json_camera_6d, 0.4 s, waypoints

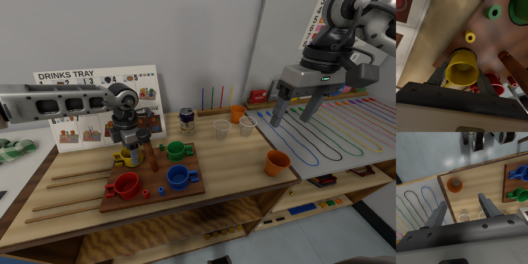R 226 -32 343, 0 75 66, -98 14 -16, 75. L -233 78 488, -16 82 54, 66 50 -57, 65. Base. Head -13 41. Camera 445, 0 -75 -66
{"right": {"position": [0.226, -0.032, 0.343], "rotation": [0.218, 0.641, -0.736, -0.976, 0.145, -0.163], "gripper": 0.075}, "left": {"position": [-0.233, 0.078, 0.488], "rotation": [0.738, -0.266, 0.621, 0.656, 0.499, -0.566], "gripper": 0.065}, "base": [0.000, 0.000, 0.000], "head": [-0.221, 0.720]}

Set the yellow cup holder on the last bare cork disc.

{"right": {"position": [0.226, -0.032, 0.343], "rotation": [0.218, 0.641, -0.736, -0.976, 0.145, -0.164], "gripper": 0.075}, "left": {"position": [-0.233, 0.088, 0.497], "rotation": [0.738, -0.268, 0.619, 0.656, 0.500, -0.565], "gripper": 0.056}, "base": [0.000, 0.000, 0.000], "head": [-0.221, 0.720]}
